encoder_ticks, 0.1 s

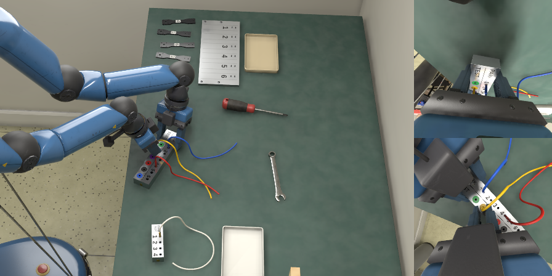R joints -56 41 37 -6 -58 16, 458 309 44, 27 24 -93, 67 -74 0, 16. L joints 27 23 64 16 -102 -131, 491 361 18, -10 -35 -93, 96 -26 0, 50. Torso joints 735. Camera 815 -863 1610, -11 62 -78, 98 19 2
1412,2517,2473,1983,1385,2231,16,2359,2305,2782,2228,893,553,50,735

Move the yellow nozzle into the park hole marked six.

1413,2525,2457,1983,1392,2231,2,2359,2306,2764,2227,909,550,40,734
